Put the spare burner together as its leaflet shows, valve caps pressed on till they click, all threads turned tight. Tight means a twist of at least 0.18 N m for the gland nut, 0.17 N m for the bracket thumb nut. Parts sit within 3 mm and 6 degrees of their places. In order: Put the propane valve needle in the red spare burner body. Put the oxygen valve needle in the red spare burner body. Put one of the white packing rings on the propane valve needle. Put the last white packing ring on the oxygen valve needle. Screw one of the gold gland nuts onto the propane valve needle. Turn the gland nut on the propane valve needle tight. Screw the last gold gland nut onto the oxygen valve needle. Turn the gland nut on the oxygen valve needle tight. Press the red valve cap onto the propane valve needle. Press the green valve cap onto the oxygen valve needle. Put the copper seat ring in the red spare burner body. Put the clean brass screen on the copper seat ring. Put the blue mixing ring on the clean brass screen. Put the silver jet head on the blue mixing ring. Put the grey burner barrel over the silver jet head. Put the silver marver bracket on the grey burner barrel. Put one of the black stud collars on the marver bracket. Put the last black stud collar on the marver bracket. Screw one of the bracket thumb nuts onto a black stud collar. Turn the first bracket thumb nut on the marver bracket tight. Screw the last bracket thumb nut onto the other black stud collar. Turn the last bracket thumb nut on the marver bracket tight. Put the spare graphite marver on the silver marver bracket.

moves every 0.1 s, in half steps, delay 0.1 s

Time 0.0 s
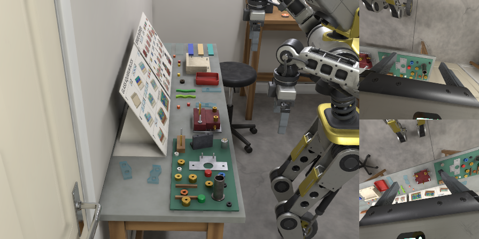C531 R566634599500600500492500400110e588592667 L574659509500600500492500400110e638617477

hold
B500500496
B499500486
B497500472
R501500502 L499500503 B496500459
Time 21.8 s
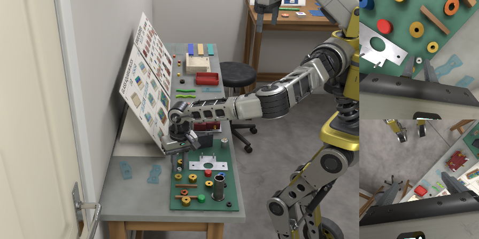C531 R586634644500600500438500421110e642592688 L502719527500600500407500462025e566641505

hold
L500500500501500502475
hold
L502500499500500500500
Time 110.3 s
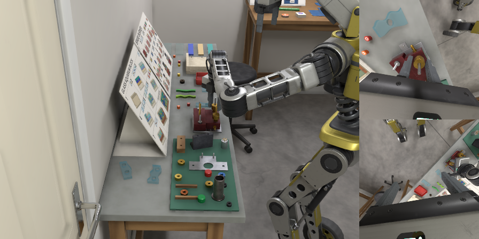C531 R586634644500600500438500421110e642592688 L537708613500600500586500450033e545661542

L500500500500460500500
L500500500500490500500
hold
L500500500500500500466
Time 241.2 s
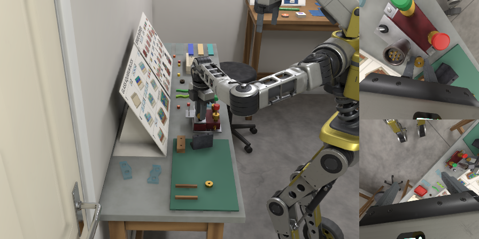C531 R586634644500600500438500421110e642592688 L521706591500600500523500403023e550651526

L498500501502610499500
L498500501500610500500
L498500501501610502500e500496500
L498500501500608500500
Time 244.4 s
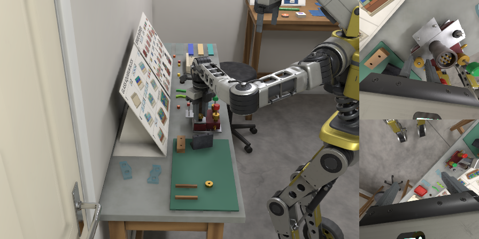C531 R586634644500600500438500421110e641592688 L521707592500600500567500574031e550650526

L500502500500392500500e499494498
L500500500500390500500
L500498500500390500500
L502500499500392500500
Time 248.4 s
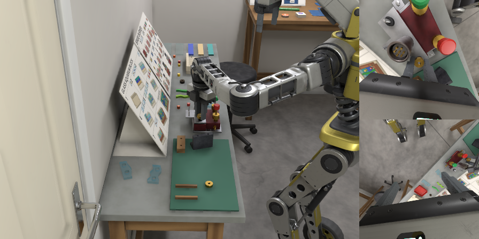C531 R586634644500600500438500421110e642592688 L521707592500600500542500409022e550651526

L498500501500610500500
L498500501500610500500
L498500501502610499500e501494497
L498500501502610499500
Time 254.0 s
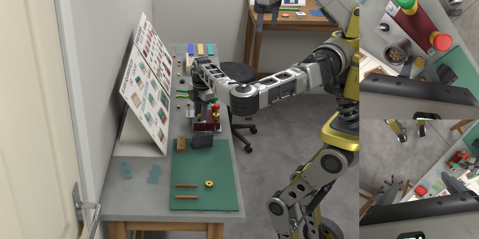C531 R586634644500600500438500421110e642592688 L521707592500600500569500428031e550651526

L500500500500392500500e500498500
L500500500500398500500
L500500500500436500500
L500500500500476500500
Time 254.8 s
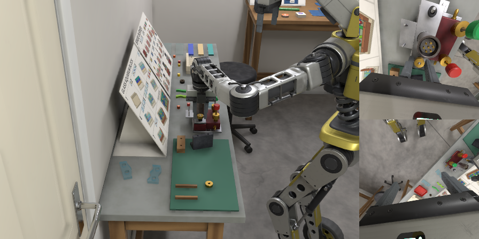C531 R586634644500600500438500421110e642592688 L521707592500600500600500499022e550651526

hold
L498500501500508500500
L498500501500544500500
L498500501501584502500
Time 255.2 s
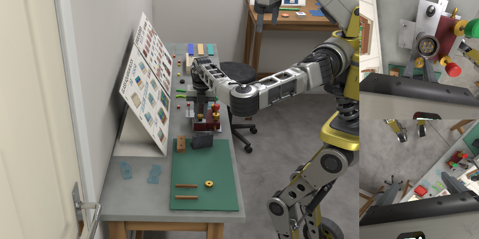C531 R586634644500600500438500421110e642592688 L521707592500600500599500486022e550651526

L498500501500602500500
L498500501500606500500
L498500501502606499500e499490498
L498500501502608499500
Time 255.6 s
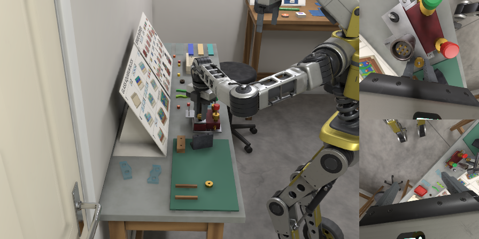C531 R586634644500600500438500421110e642592688 L521707592500600500561500421022e550651526

L498500501500606500500
L498500501500606500500
L498500501500606500500
L498500501500608500500
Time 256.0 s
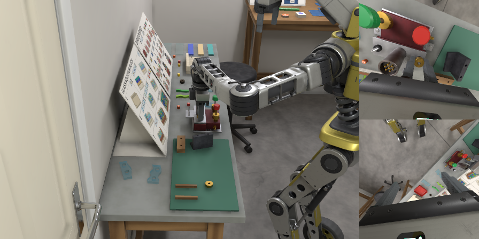C531 R586634644500600500438500421110e642592688 L521707591500600500487500401022e550650526

L498500501502608499500
L498500501502606499500
L498500501502606499500
L498500501502606499500e500496500
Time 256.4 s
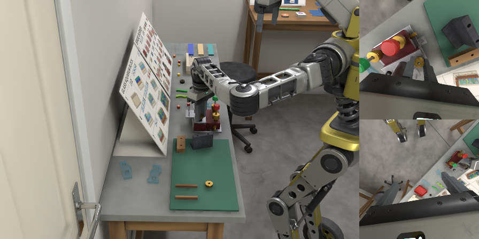C531 R586634644500600500438500421110e642592688 L521707591500600500415500448022e550651526

L498500501502606499500
L498500501502606499500
L498500501500606500500
L498500501500606500500
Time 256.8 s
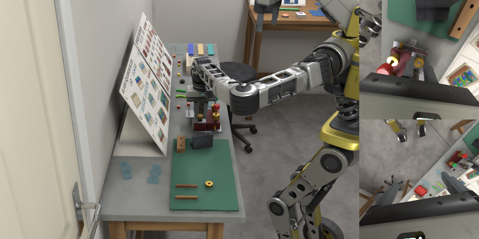C531 R586634644500600500438500421110e642592688 L521707591500600500403500523022e550650526

L498500501502608499500e499492498
L498500501502608499500
L498500501500606500500
L498500501501606502500
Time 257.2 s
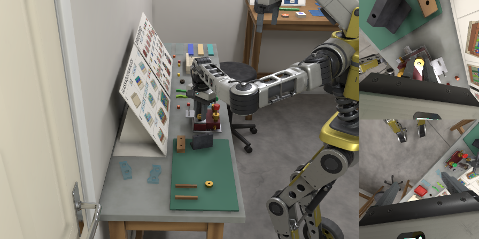C531 R586634644500600500438500421110e642592688 L521707591500600500440500580022e550649526

L498500501500606500500
L498500501500606500500
L498500501502608499500
L500500500503608501500
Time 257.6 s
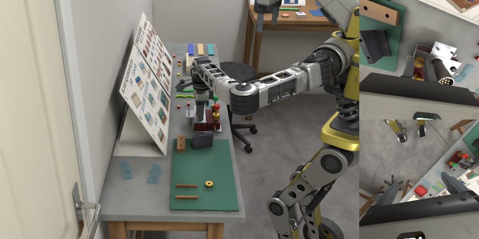C531 R586634644500600500438500421110e642592688 L521707591500600500513500599023e550650526

L500500500501610502500e501494497
L500500500500606500500
L500500500500576500500
L500500500500544500500
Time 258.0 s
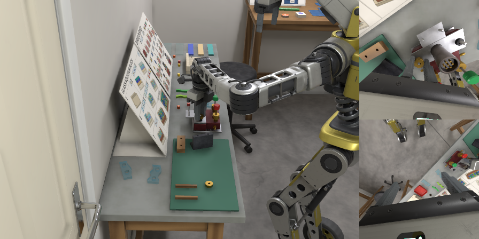C531 R586634644500600500438500421110e642592688 L521707592500600500573500568023e550649526

L500500500500524500500
L500500500500516500500
L499500498500510500500
L499500498500506500500
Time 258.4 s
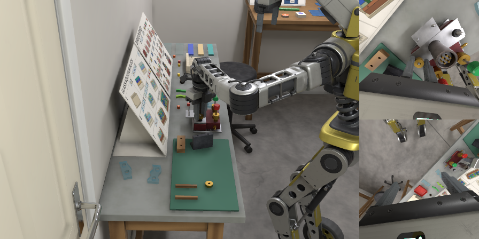C531 R586634644500600500438500421110e642592688 L521707592500600500581500559023e550649526

hold
hold
L500500500500504500510
L500500500500502500508
L500500500500502500500
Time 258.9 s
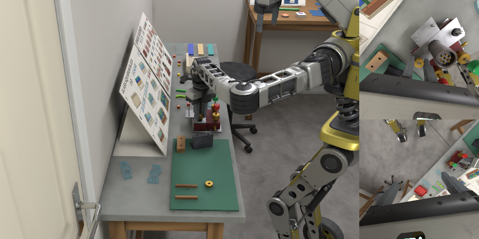C531 R586634644500600500438500421110e642592688 L521707592500600500582500558033e550649525

hold
hold
hold
L500488500
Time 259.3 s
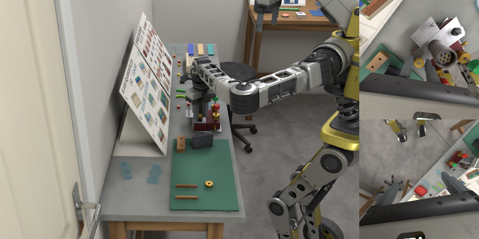C531 R586634644500600500438500421110e642592688 L521707592500600500582500557031e550649525

L499470498500496500500
L500448496500482500500
L502438489500464500503
L503446473500444500500
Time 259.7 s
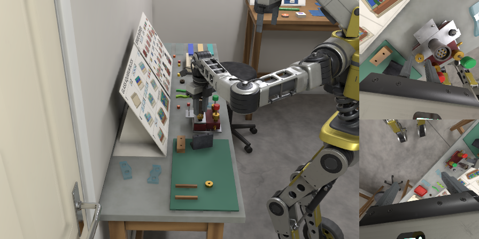C531 R586634644500600500438500421110e642592688 L521696590500600500570500572034e550647524

L502464456500432500500
L503486441499422498500
L504502432499418498500
L503514430500416500500
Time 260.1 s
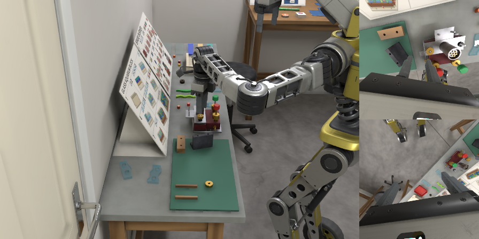C531 R586634644500600500438500421110e642592688 L522693577500600500519500598034e556644516

L503518430500414500500
L503520430500414500500
L503518430500414500500
L504518432499416498500
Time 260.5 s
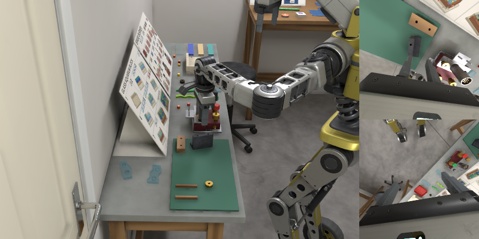C531 R586634644500600500438500421110e642592688 L522697564499600500463499593034e566641506

L504518432499416498500e541486467
L503518430500414500500e544490468
L503518430500414500500
L503518430500414500500
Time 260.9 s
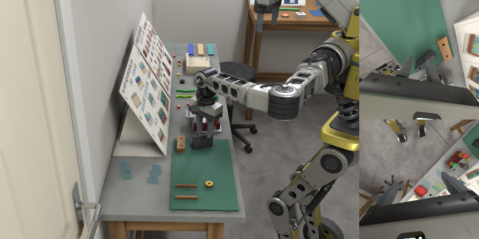C531 R586634644500600500438500421110e642592688 L523701549500600501415500553034e575638499

L504520432497416499500
L504520432497416499500
L501518431500414500500
L503518430500414500500e535492485
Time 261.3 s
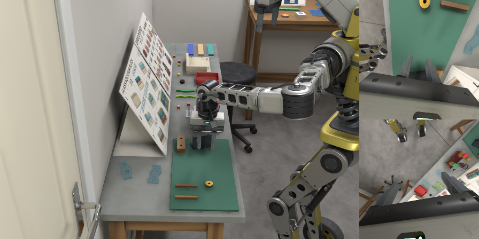C531 R586634644500600500438500421110e642592688 L524705534500600500400500492034e583634495

L503518430500416500500e530494489
L504518432500416500500e528494489
L504518432500416500500e524494491
L501516435500420500500e519496493
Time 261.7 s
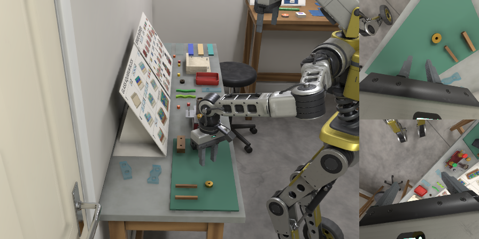C531 R586634644500600500438500421110e642592688 L525709519500600501425500434034e589633493

L503516441498428501500
L502514450498448501500
L502512456500468500500
L502508471500482500500
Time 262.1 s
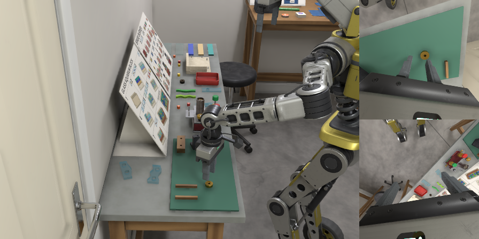C531 R586634644500600500438500421110e641591688 L525712508500600500457500410034e591633492

L501504485500490500500
L500502494
hold
hold
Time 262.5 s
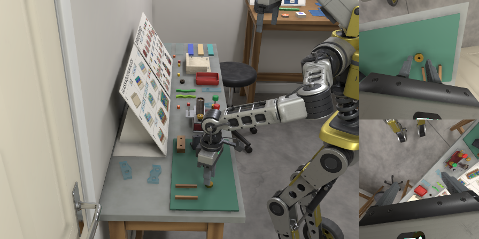C531 R586634644500600500438500421110e641591688 L526713506500600500461500408034e592632492

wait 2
L501512502
L501526502
L500530500
L500526500
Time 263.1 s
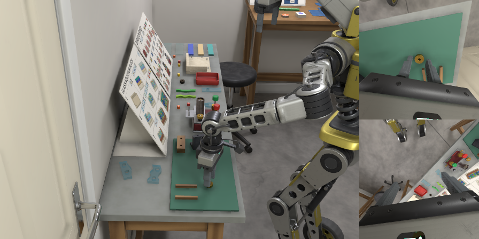C531 R586634644500600500438500421110e641591688 L526716506500600500461500408034e590633493

L502516499
hold
hold
L500500500500500500465
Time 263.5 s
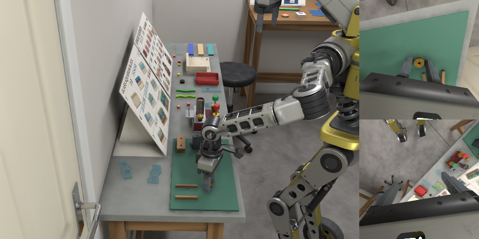C531 R586634644500600500438500421110e641591688 L526719506500600500461500408034e590633493

hold
hold
hold
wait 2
L500488504
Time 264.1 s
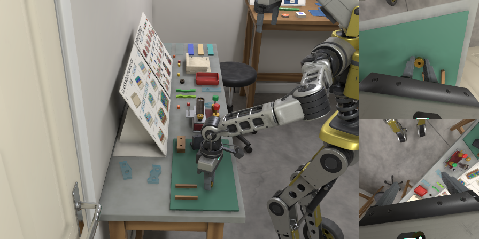C531 R586634644500600500438500421110e641591688 L526719506500600500461500408023e590633493

L499474513
L500468539
L498468567
L496468591
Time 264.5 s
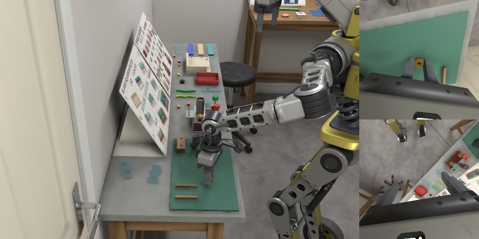C531 R586634644500600500438500421110e641591688 L526714512500600500461500408023e590632493

L496466602
L496466607
L496466607500498500500e459524516
L495466605e449526524
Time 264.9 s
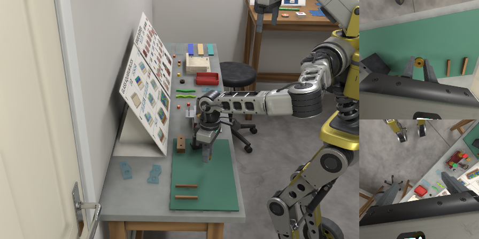C531 R586634644500600500438500421110e642592688 L525707534500600500461500408023e582635496

L495464605
L498464606
L498466606
L496466607
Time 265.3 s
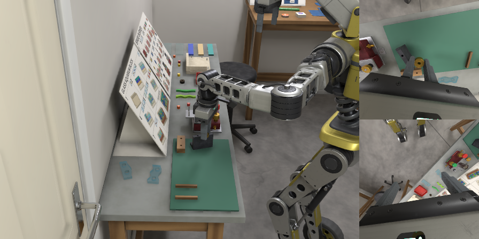C531 R586634644500600500438500421110e642592688 L524699556499600500462499408023e569640503

L495466605501498497500
L497466604
L498466606
L496464607
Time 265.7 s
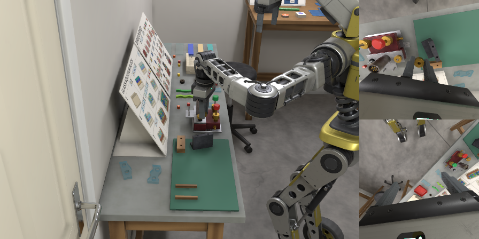C531 R586634644500600500438500421110e642592688 L523692579501600500463500407023e555645518

L495464605e444502588
L495466605501498502500e453498589
L497468604
L499486597
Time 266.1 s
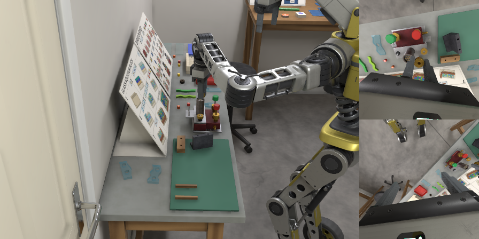C531 R586634644500600500438500421110e642592688 L522684602500600500464500407023e544645538

L497508582
L497540555
L498564529
L500566511
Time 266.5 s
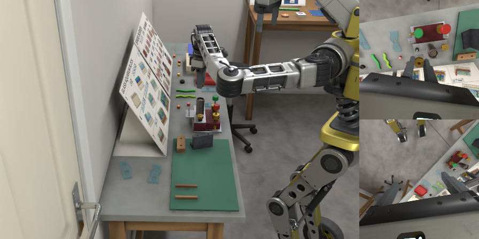C531 R586634644500600500438500421110e642592688 L522688617500600500464500407023e541648549

L499552503
L500532500500500500500
L500518500
L500508500
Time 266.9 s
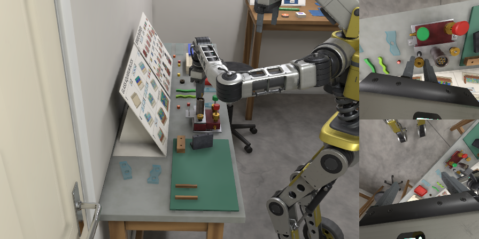C531 R586634644500600500438500421110e642592688 L521698618500600500464500407023e541651549

hold
hold
hold
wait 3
L500512500
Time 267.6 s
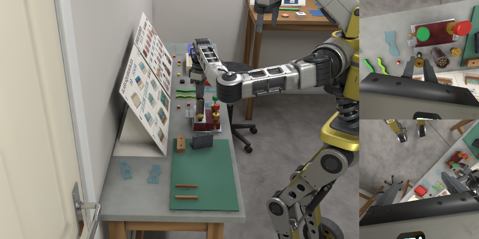C531 R586634644500600500438500421110e642592688 L521699618500600500464500407023e541651549

L500524500
L500526500
L501518502
L500510500
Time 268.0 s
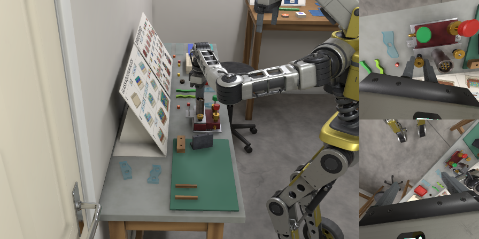C531 R586634644500600500438500421110e642592688 L521703618500600500464500407023e542653549

L500504500
hold
hold
L500504500
L500508500
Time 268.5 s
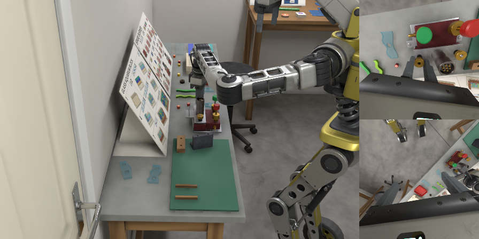C531 R586634644500600500438500421110e642592688 L521704618500600500464500407023e542654548

L500512500
L500510500500506500500
L500506500500542500500e500496500
L501502502500582500500
